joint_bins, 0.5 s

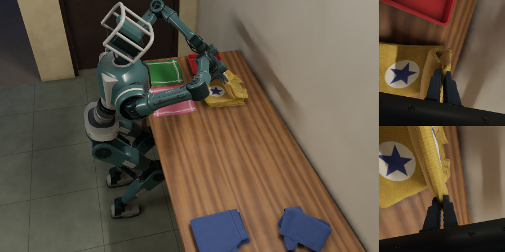R joints 117 21 -107 98 -106 71 -7, 563 -47 177, 64 -1 -77, 77 -2 64, 7. L joints 127 28 -121 103 -101 60 169, 567 112 176, 64 1 -77, 77 -1 64, 7. Torso joints 254. Base. Camera -85 -1481 1384, 22 67 -71, 96 -26 5

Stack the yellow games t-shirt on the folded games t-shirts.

122 131 121 152 115 129 152 11 79 150 175 153 87 168 140 11 128 128 128 128
